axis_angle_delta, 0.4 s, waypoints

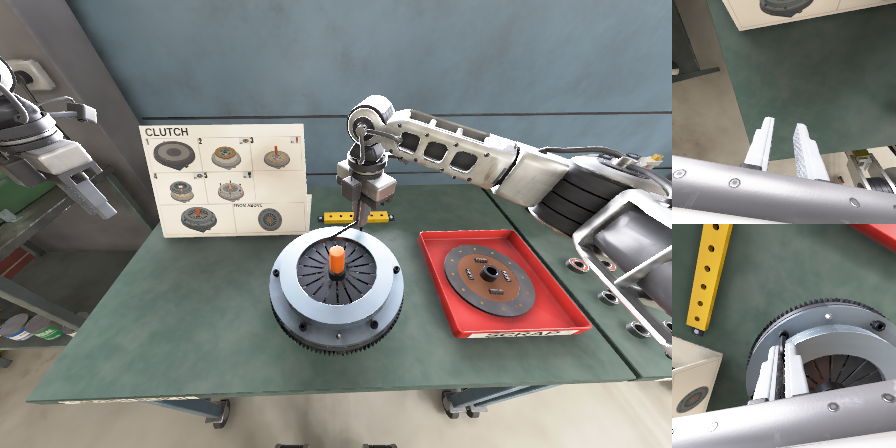R 479 -53 152, 0 0 -100, -78 -63 0, 5. L 419 419 232, 0 0 -100, -34 -94 1, 24. Base. Head 0 45. Camera 121 0 493, 71 0 -71, 0 -100 0

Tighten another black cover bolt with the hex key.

right position: -0.3 -0.4 -0.1; rotation: 0.00 0.00 1.00 54.1; gripper: 0.0
left position: 0.0 0.0 0.0
base: 0.0 0.0 0.0
